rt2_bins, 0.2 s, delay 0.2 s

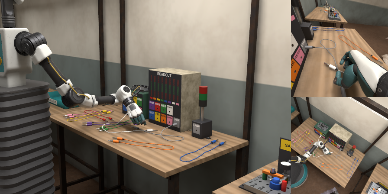R 421 -577 891, 34 -31 -89, -67 -74 0, 14, tips 17 27 106, 18 67 108, 6 44 74, -10 40 66, -22 39 59. Base. Camera -1039 -1630 1435, 79 57 -21, 58 -81 0

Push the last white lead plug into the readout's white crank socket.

0 129 134 128 132 134 148 228 128 131 128 128 125 127 128 128 128 128 128 127 128 128 128 128 128 128
